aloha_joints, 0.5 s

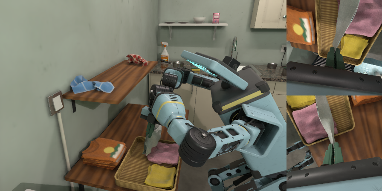R joints 137 2 -82 89 93 -88 5, 480 103 979, 19 18 -97, 98 -13 16, 4. L joints 137 54 -82 113 91 -105 -39, 502 287 978, 20 14 -97, -97 13 -18, 3. Torso joints 309. Base. Camera 321 1062 1491, 24 -90 -37, -97 -26 -1
[2.390, 0.942, -1.434, 1.968, 1.580, -1.834, -0.685, 0.02, 2.397, 0.043, -1.431, 1.549, 1.631, -1.531, 0.080, 0.04, 0.309, 0.000, 0.000, 0.000]

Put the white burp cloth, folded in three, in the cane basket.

[2.381, 1.065, -1.461, 1.930, 1.567, -1.842, -0.759, 0.04, 2.360, -0.122, -1.433, 1.305, 1.633, -1.477, -0.088, 0.05, 0.309, 0.000, 0.000, 0.000]
